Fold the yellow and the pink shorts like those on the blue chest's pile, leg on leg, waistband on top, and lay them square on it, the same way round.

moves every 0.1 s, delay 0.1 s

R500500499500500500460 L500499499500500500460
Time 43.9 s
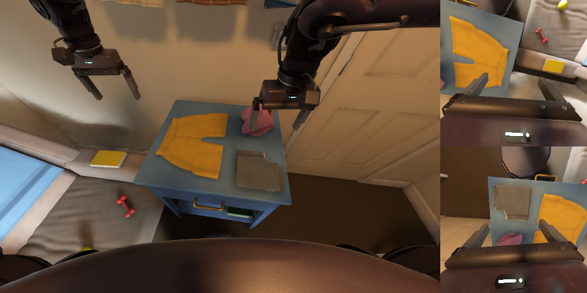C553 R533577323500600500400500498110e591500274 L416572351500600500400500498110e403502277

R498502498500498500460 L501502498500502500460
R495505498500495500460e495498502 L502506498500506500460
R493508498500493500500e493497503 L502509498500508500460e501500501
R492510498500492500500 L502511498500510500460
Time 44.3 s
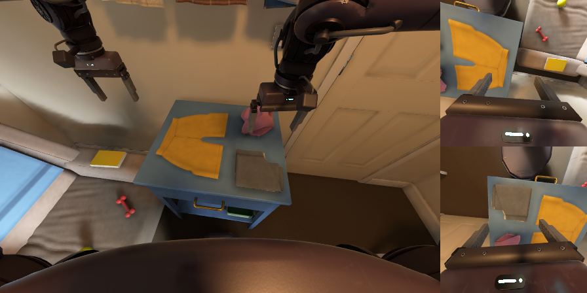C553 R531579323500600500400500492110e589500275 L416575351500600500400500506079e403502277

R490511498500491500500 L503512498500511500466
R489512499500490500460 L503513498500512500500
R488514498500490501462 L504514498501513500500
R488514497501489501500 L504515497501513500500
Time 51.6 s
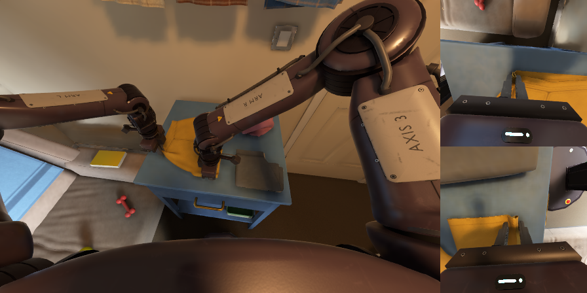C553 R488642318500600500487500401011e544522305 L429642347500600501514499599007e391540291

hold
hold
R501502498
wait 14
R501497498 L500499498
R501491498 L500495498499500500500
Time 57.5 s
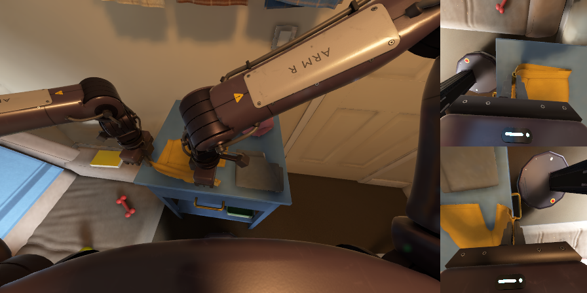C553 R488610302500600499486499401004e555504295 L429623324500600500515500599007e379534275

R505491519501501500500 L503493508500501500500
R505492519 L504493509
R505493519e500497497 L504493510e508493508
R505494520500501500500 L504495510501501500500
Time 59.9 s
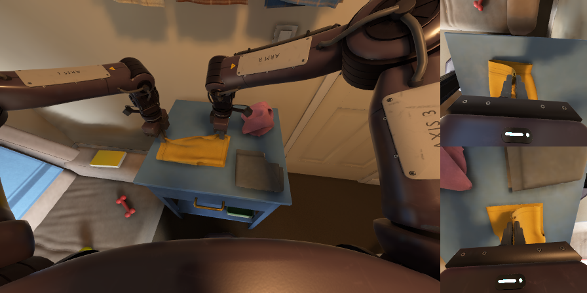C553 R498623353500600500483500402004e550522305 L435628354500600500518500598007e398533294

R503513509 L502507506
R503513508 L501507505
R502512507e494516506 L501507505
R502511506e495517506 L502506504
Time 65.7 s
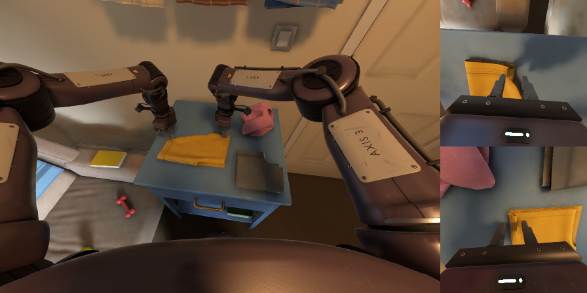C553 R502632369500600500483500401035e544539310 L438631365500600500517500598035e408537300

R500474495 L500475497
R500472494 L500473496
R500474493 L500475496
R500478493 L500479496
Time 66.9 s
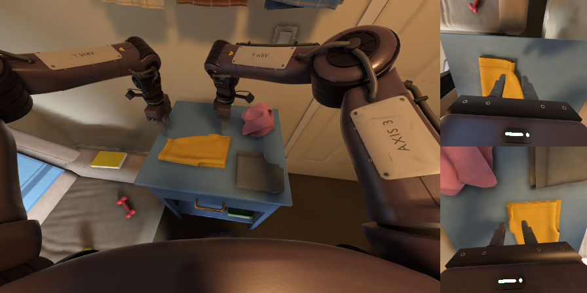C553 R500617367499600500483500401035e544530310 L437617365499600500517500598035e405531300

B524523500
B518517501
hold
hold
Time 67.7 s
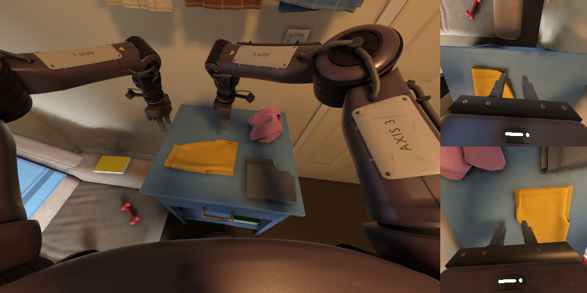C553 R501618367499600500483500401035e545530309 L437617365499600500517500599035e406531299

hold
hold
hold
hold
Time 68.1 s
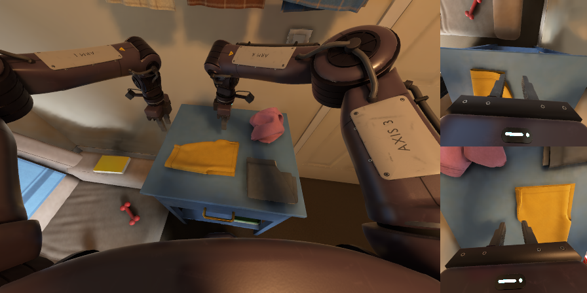C553 R501617367500600500483500401035e546530308 L437617364500600500517500599035e407530298

R500501498500497500525 L503500494500497500525
R498502497500493500500 L506500488500493499500e496498497
R498501496500491500500 L507499484501491499500e495494495
R498501496500491500500 L508498482501490499500
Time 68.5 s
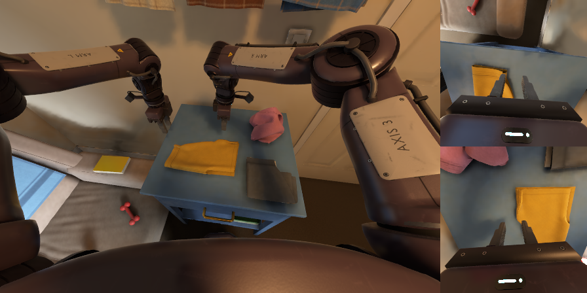C553 R500618366500600500493500400055e546529308 L440617359501600501507499600046e404529296

R498502495500490500500 L510499481500489499500
R498502496500489500500 L511499482500489499500
R498503496500488500500 L511500481500488499500
R497503496500487500500 L512500480500487499500e495498496
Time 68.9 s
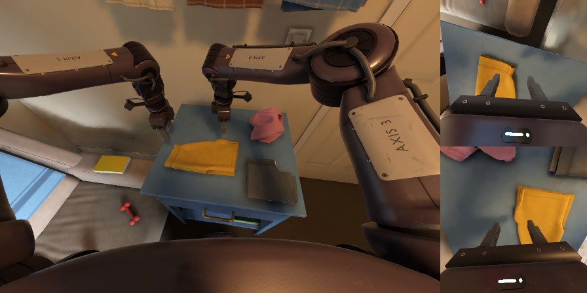C553 R499620365500600499511499401060e545529307 L444618351502600501488499599060e399529293

R496502495501486501500 L513500479500486499500e497494496
R497502495501486501500 L513499479500486499500e497497497
R497503495500486500500 L514499480500485499500e496502498
R496503495500485500500 L515500481501485498500e497504499
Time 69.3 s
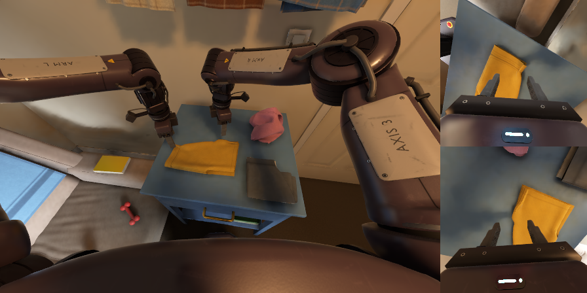C553 R497621363500600500530500404060e544528307 L449618344503600502469499595060e397528291

R496503495500485500500 L515500482501484498500
R497503495500485500500 L516500482500484499500
R496503495500484500500 L516500484500484499500
R497503495500484500500 L516501486500484498500
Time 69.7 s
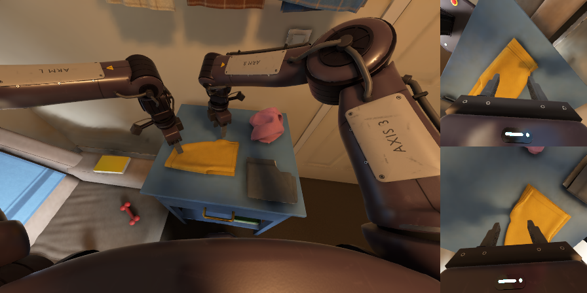C553 R494623362500600499554499416060e542528307 L456618336505600505445499583060e395530291

R496503494500484500500 L516501488500484498500
R495503494500484501500e497505501 L517500489500484499500
R496504495500484500500e497505501 L517501490501484499500e509496505
R497504495500485500500 L517502492502484499500e510491504
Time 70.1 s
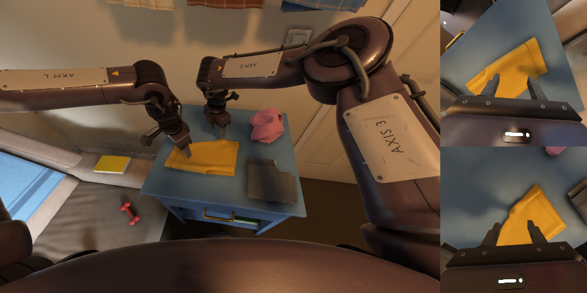C553 R492624360500600499571500430060e541528307 L462619332506600506428500569060e397530292

R496503495500485500500 L517502493502485499500e511495506
R497502495501485500500e497504501 L517504493502486499500e510502508
R497503495501486500500e499506502 L517506495502486499500e510505509
R497504495500486501500 L517507495502486499500e511505509
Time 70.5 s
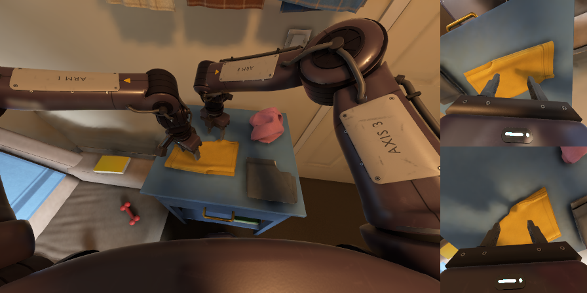C553 R490626358500600500586500450060e541529307 L470621330505599511413499549060e402529295

R497502496500486500500 L516507495501487499500
R497501496500487500500 L515507496501488499500
R496502496500488500500e496505501 L514507497502488499500
R497503496500489500500e498508502 L514508497502489499500
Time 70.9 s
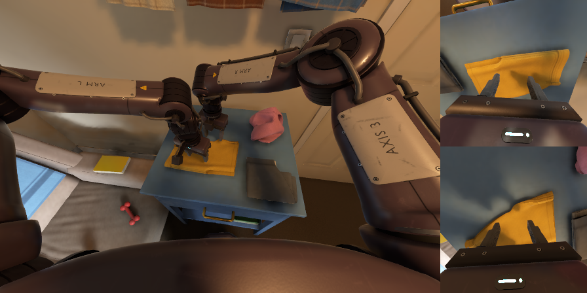C553 R488627357500600500594500466060e539529307 L476625329504599514406499533060e407532299

R498502496500490500500e497506501 L514507498502490499500
R498502496500490500500 L512507498501491499500
R498501496500491500500 L511506498501492499500
R498501497500493500500 L509504499501493500500
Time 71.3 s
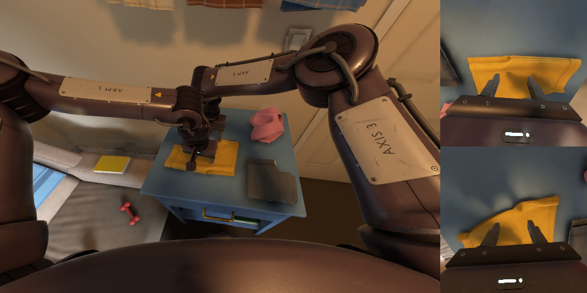C553 R487628356500600500598500482060e538529307 L482628328503599516402500518060e412534302

R500500498500496500500 L505502499501496500500
hold
L501500499
L501499499500500500500
R500500499 L501500499
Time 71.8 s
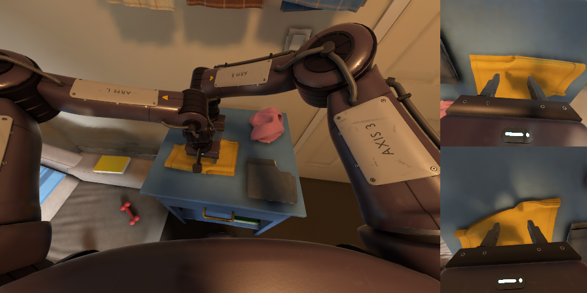C553 R487629356500600500599500484060e538529307 L482628328503599517401500516060e413534303

R500504499 L500504499
R501509498 L500508499
R501512498 L500511500
R500514499501499501500e501516505 L500514500
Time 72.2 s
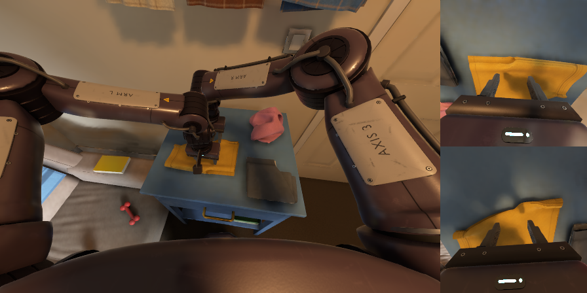C553 R487632356500600499599499484060e538531307 L482632328503599517401500516060e414536303

R500515500e501518505 L500515500
R501515499 L501514499
R501513499 L500512499
R501510498 L500509499e504503502
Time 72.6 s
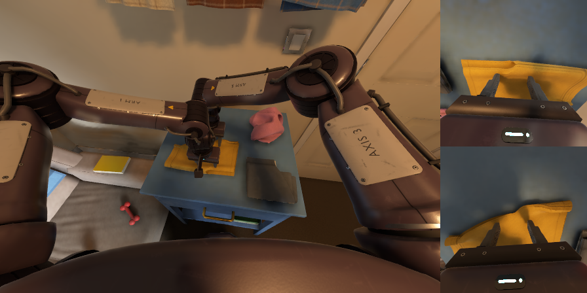C553 R486639356500600500599500485060e538537309 L482638329503599517401500516060e414540304

R501505498 L501505499500499500500
R501501499 L501501499
hold
hold
hold
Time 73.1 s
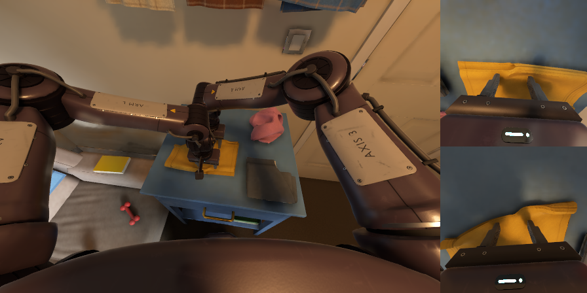C553 R487641356500600500599500485060e538538309 L482640329503599517401500515060e415540304

hold
L500500499
R501500499 L500501499
R501501499 L501501499
L501501499
R501501499 L501501499
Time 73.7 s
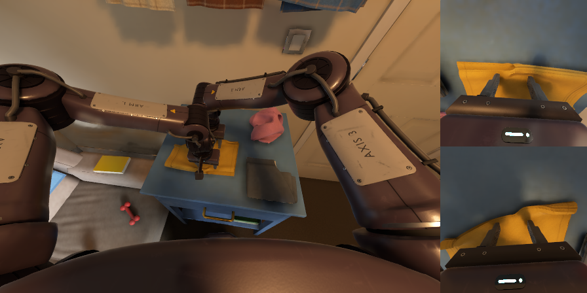C553 R487641356500600500599500485060e538538309 L482640329503599517401500515060e415541305

L500502499
L500503499
R501501499 L501503500
hold
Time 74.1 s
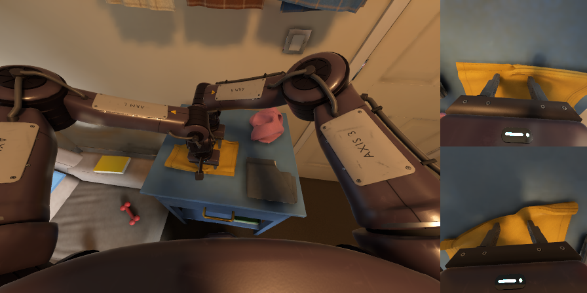C553 R487641356500600500599500485060e538539309 L482641329503599517401500515060e415541305

R501502499
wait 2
R501501499500500500490 L500502499500500500490
R501502499500500500490 L500502499500500500490
R501502499500500500490 L501503499500500500490
hold
R501501499 L500502499
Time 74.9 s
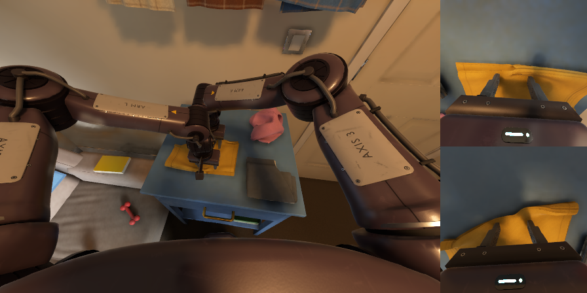C553 R487642356500600500599500485058e538539310 L482641329502599517401500515056e416541305

R500501499500500500490 L500502499500500500490
R500502498500500500490 L500503499500500500490
R500502498500500500490 L500503499500500500490
R501502498500500500490 L500502499500500500490
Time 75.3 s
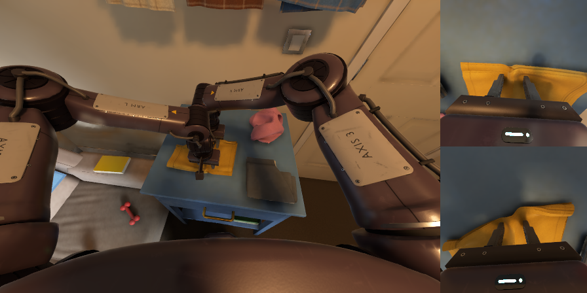C553 R487642356500600501599500484035e537539309 L482641329502599517401500515035e415541305

R501502498500500500490 L500502499500500500490
R501502498500500500490 L500503499500500500490
R501502499500500500490 L500503499500500500490
R501502499499500500490
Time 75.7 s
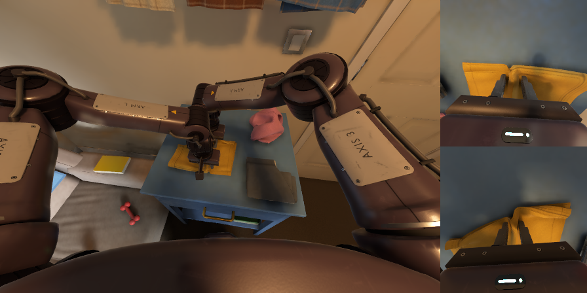C553 R486641356500600501599500484017e538539310 L482641329502598517401500515030e415541305

R502503498499500500493 L501503499500500500490
R502502498500500500493 L501502499500500500490
R502502498500500500495 L500503499500500500492
R501503498500500500495 L500503499500500500492
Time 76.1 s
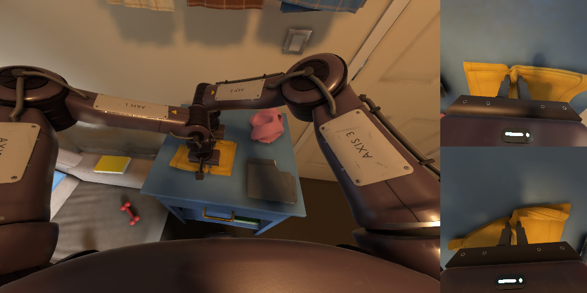C553 R486641356499600500599501484010e538539310 L482641329502598517401500515012e415541305

R501503498500500500495 L500502499500500500494
L500503499500500500494
R501502499 L500503499500500500494
hold
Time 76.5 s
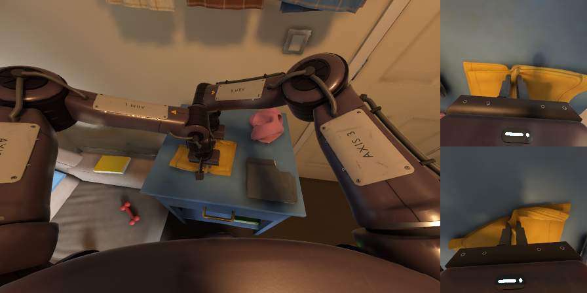C553 R486641356499600500599501484009e538539310 L482641329503598518401500515007e415541305

hold
R501503498
L500502498
hold
L500503499
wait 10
R501502499 L499502498
R501498499e497498500 L499498498e501497501
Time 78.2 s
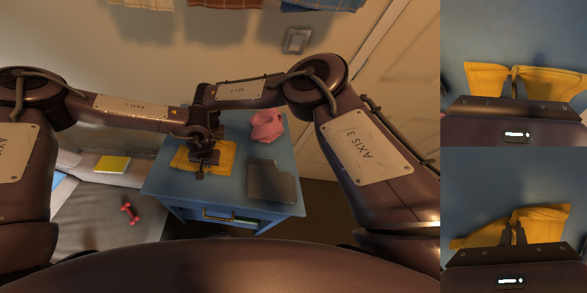C553 R486641356499600500599501484009e538539310 L482641329503598518401500515007e415541305

R501491499e497492500 L500491498e501490501
R501484499e498486500 L500484498e501484501
R501477498e498481500 L501477498e501480500
R501472498e499478499 L501472498e500477500
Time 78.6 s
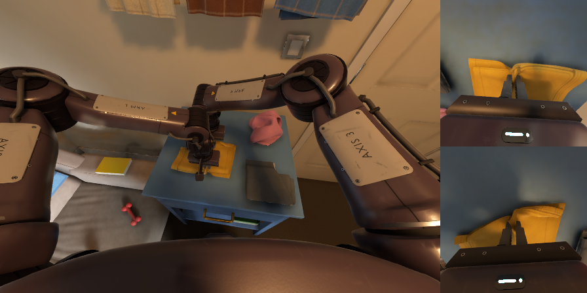C553 R486641355499600500599501484009e538540309 L482641329503598517401500515007e415543304

R501475499e498481500 L501475498e500479500
R501478499e497482500 L500478499e501480500
R501481499e497483500 L500481500e501482501
R501479499e497482500 L500479499e501481501
